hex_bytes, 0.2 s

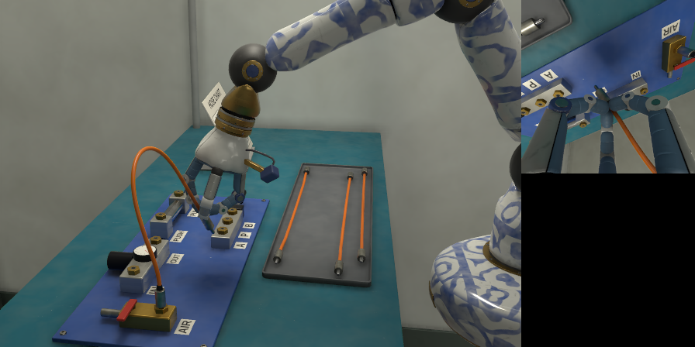R -94 390 890, -33 94 -5, -84 -32 -44, 3, tips 0 -8 131, 11 4 133, -9 3 134. Base. Camera 497, 0 34 94, 100 0 0

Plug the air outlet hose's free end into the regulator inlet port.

83C94682E6757CC8D2FFF800800800800800800800800800800800800
